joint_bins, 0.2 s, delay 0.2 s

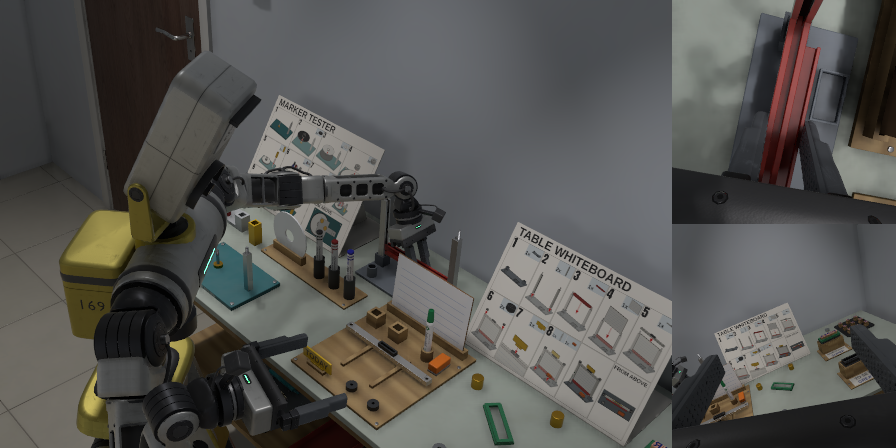R joints 12 39 52 139 -84 82 2, 345 -298 480, 81 58 -7, 57 -82 -10, 110. L joints 31 56 -18 52 -103 75 -65, 474 539 66, 29 -24 -93, -64 -77 0, 28. Torso joints 443. Base. Camera 468 -1180 1310, -10 83 -55, 99 13 2

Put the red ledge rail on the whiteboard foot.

128 128 128 128 128 128 128 255 129 126 127 125 128 126 126 0 128 128 128 128
